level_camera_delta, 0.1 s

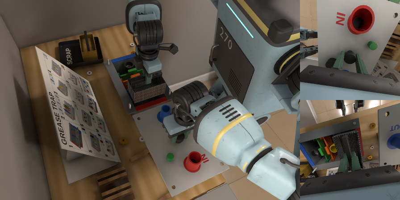R 19 659 569, 0 100 1, 41 0 -91, 11. L 123 676 344, 1 100 0, -91 0 -42, 33. Base. Camera 1705, 4 81 58, 100 -5 0

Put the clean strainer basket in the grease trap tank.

R500520502500499500495 L500498500500500500492 B500500500
